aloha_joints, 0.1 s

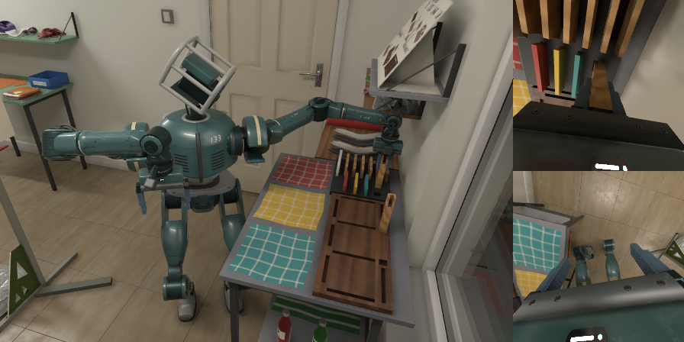R joints 122 32 -94 101 -61 98 -110, 403 -105 1023, 0 0 -100, 0 -100 0, 110. L joints 68 120 -78 62 -75 88 -84, 73 767 884, 2 -1 -100, 45 89 0, 26. Torso joints 264. Base. Camera 1220 -7 1629, -84 16 -52, 18 98 2
[1.182, 2.099, -1.368, 1.082, -1.311, 1.541, -1.470, 0.23, 2.121, 0.560, -1.636, 1.756, -1.069, 1.707, -1.926, 1.00, 0.264, 0.000, 0.000, 0.000]

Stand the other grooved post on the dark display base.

[1.157, 2.106, -1.317, 1.076, -1.312, 1.571, -1.470, 0.00, 2.121, 0.560, -1.636, 1.756, -1.069, 1.707, -1.926, 1.00, 0.264, 0.000, 0.000, 0.000]
